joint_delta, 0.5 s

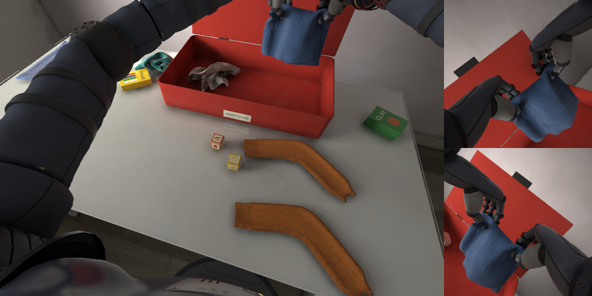R joints 96 25 -90 66 -117 38 -142, 785 -83 263, 41 18 -90, 86 27 44, 5, tips 17 39 124, 20 61 126, 3 59 126, -13 53 122, -27 54 109. L joints 89 16 -75 58 60 -41 26, 792 22 260, 39 -22 -90, -83 35 -44, 3, tips 18 -42 123, 21 -61 126, 4 -58 125, -13 -53 122, -27 -55 109. Torso joints 569. Base. Head 15 55. Camera 120 19 530, 55 15 -82, 26 -97 0

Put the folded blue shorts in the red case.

R478480496456488466492495t501521491i499485494m501492496r500499500l500500500 L484477500449498534474497t500483493i499515495m501506497r500501500l500501500 B500500500
